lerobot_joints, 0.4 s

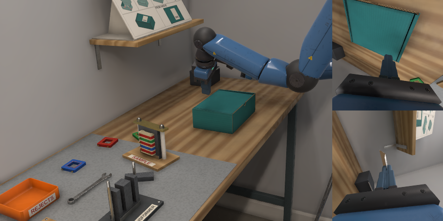R joints -2 -2 81 8 24 82, 625 -206 172, 98 -2 22, -22 0 98, 0. L joints -1 18 95 22 -101 11, 576 124 144, 18 -37 -91, -1 93 -38, 0. Torso joints 722. Base. Camera -18 1350 595, 50 -79 -36, -86 -51 -7
{"right_j1.pos": -2.3, "right_j2.pos": -2.2, "right_j3.pos": 80.9, "right_j4.pos": 7.7, "right_j5.pos": 24.0, "right_j6.pos": 82.2, "right_grip.pos": 0, "left_j1.pos": -1.2, "left_j2.pos": 18.4, "left_j3.pos": 95.4, "left_j4.pos": 21.9, "left_j5.pos": -101.1, "left_j6.pos": 10.5, "left_grip.pos": 0, "t1.pos": 721.7, "forward.pos": 0.0, "left.pos": 0.0, "turn_left.pos": 0.0}

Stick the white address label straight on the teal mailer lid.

{"right_j1.pos": -18.4, "right_j2.pos": -7.1, "right_j3.pos": 86.8, "right_j4.pos": 37.1, "right_j5.pos": 31.6, "right_j6.pos": 52.1, "right_grip.pos": 0, "left_j1.pos": -1.2, "left_j2.pos": 18.4, "left_j3.pos": 95.5, "left_j4.pos": 21.9, "left_j5.pos": -101.1, "left_j6.pos": 10.6, "left_grip.pos": 0, "t1.pos": 721.8, "forward.pos": 0.0, "left.pos": 0.0, "turn_left.pos": 0.0}
